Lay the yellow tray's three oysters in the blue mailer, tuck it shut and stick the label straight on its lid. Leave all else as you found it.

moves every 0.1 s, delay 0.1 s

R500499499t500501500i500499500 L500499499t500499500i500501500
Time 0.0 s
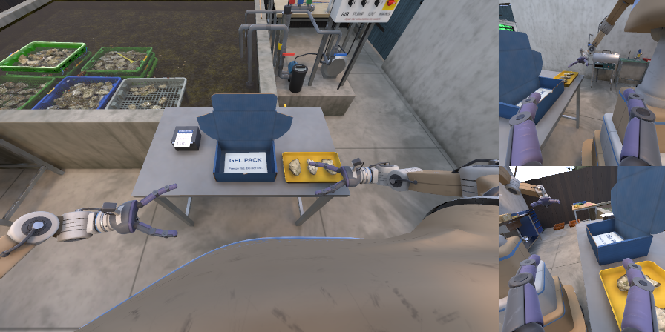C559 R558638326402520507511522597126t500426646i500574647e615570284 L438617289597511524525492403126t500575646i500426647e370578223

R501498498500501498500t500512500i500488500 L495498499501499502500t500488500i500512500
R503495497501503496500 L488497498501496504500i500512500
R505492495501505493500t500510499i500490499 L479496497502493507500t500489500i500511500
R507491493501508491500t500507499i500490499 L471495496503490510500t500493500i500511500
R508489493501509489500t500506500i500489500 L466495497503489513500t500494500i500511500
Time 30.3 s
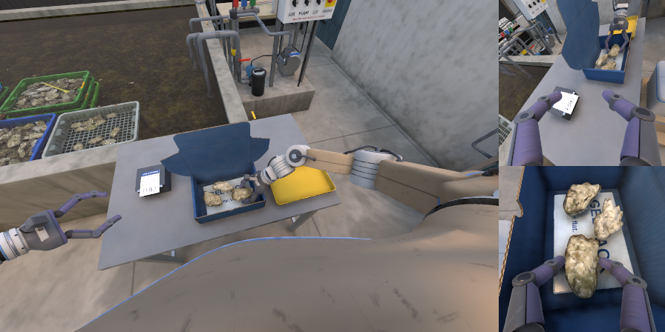C559 R488667321439579490484500599054t500465646i500535647e571584302 L394613288555553565560529426064t500541646i500461647e358544194

Ri500502500
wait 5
R502498500
hold
hold
hold
R502485499 L505497504503503500500t500503500i500497500
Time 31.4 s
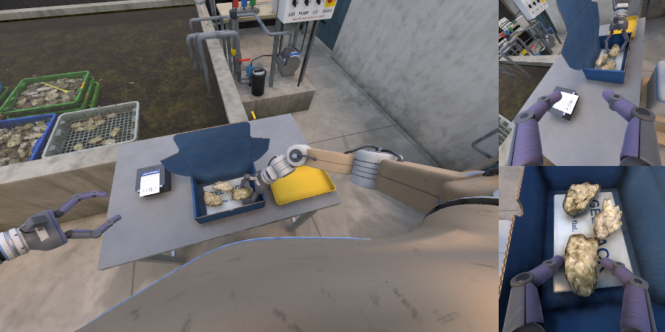C559 R488667321439579490485501599058t500463646i500537647e572584302 L394613288555553565560529426064t500541646i500461647e358544194

R503470500501500500500t500494500i500505500 L508496510505506501500
R506460502503498502500 L510494516508509502500i500497500
R509458503504496505500i500505500 L513493519509510502500
R513460504507494508500 L516493520510511501500
R516463506510492510500 L516493520510511502500
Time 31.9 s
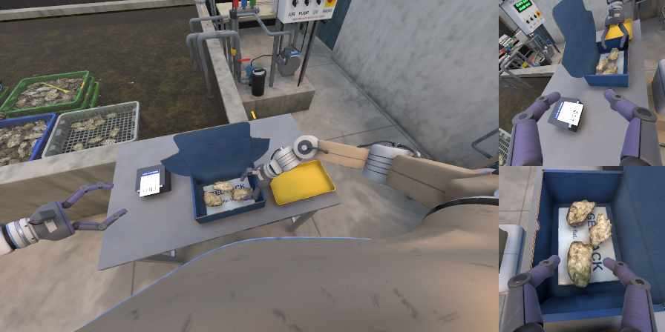C559 R490653322437578492482496598068t500457646i500542647e580581304 L397612294561547564552537423069t500543646i500458647e358549199

R518467508511490511500 L515493521510512502500
R518469509511490511500e528484499 L514493521510511502500
R519469511512490512500 L515493522510511502500
R520471511512490512500 L515493521509511502500
R520472511512490512500 L515493521509512502500
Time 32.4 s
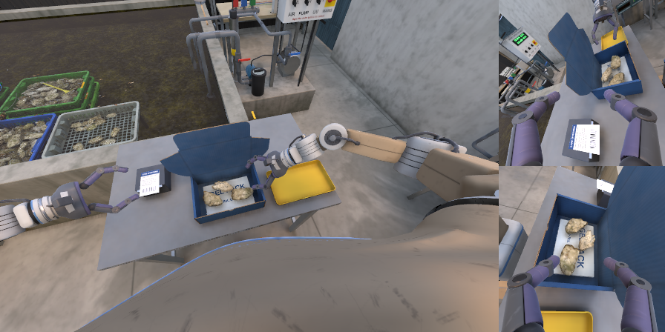C559 R498635327425566495470474592070t500457646i500543647e596573302 L405609305572538558535552422070t500543646i500457647e361562211

R520471511511490512500 L515493521510512501500
R520472511511491512500 L514493521510511501500
R520471512512491512500 L514494521510511502500
R518473513511490511500 L514494521510511502500
R515473516511490511500 L515493522510511502500
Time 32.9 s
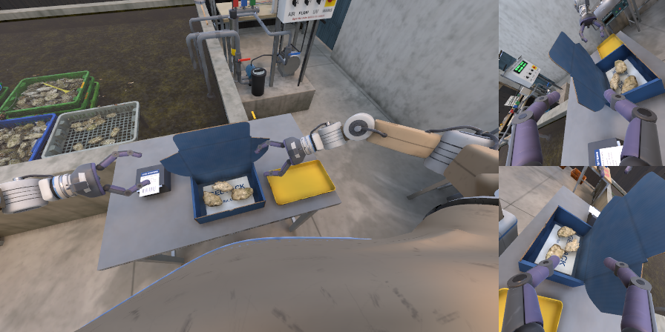C559 R507621333414551494464449578070t500457646i500543647e606566299 L412606316582531548517566427070t500543646i500457647e364566229

R508475520511490512500 L515493521509511502500
R503476523511490512500 L515494521509511502500
R497478528511490512500 L515494521510511502500
R492480530511490512500 L516494520509510502500
R486482528510491510500 L518495517508508502500
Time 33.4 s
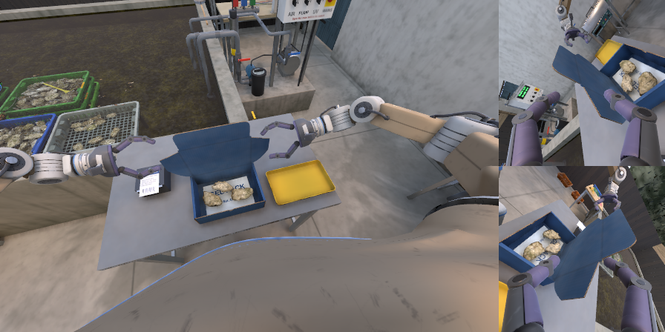C559 R511608344407535486464428559070t500457646i500543647e602562305 L420604328590526535502578438070t500543646i500457647e370562251

R481484521509493508500 L522496514507505501500
R474490509507496506500 L526497510505503501500
R469495499505498504500 L528498507504501501500
R471498494504499502500 L524498504503500501500
R478498493 L518499503502500500500
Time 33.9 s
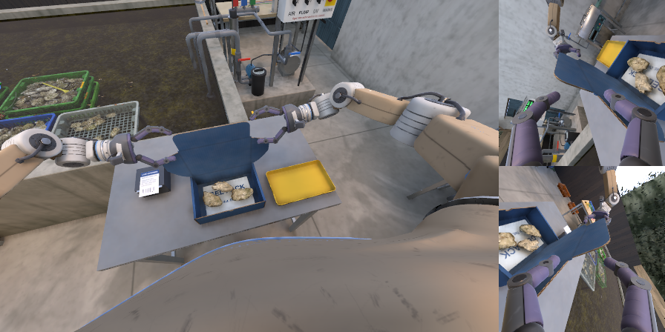C559 R500602352405524480469416544070t500457646i500543647e587559315 L431602335592524529495585447070t500543646i500457647e377561261

R487499495 L511498502
hold
R500499498501500500500
L501499497
hold
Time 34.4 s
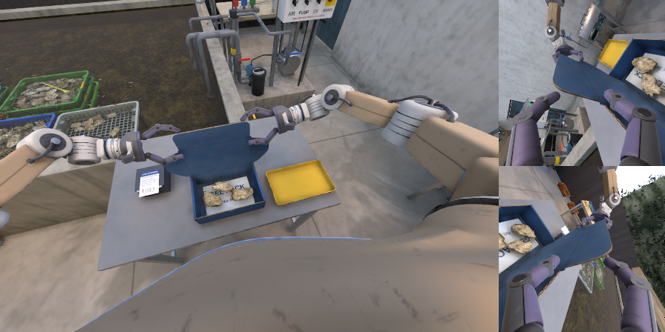C559 R494602351405524480470414542070t500457646i500543647e584561315 L436602336593524530495586449070t500543646i500457647e379562261

hold
hold
R500498498 L501497497
hold
R500498497 L501497496
hold
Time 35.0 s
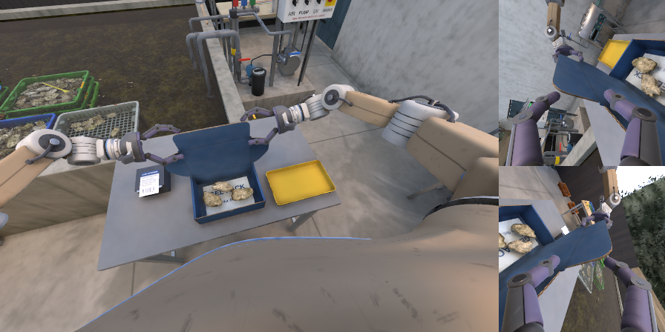C559 R494602351405524480470414542070t500457646i500543647e584561315 L436602336592524530495586449070t500543646i500457647e378563261

hold
hold
R500499498505499502500 L501499498505501501500
R500500497510499503500 L501499497511502502500
R501500496514498505500 L501500496515502503500
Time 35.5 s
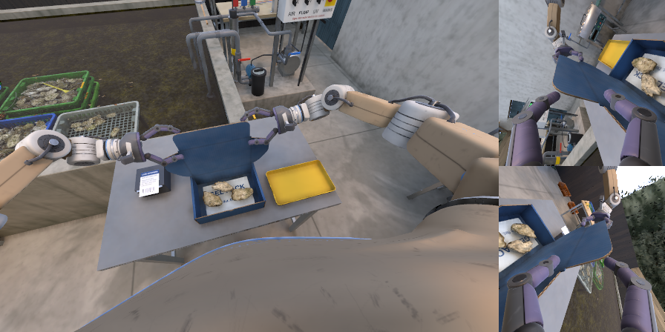C559 R494602351405524480470413539070t500457646i500543647e584561315 L436602336593523530494587451070t500543646i500457647e378563260

R502500495517497506500 L502500495518503504500
R502500493518496506500 L503501493519503504500
R502500491519497506500 L503500491519504504500
R502500490519497505500 L502500489519503504500
R503501489519497505500 L503501488519503505500
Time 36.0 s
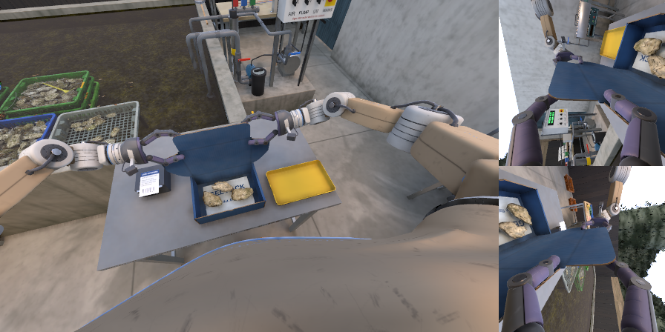C559 R494603349404520481478403511070t500457646i500543647e588563313 L437603334593520532486597479070t500544646i500457647e376565257

R503502489518499506500 L503502488519501504500
R503504489519501506500 L503503489519500504500
R503506490519502506500t500499500 L502506489520498504500
R503508491519502507500i500498500 L502508490520497503500
R503512492518502507500t500497500i500497499 L501512492519497502500t500502500i500502500
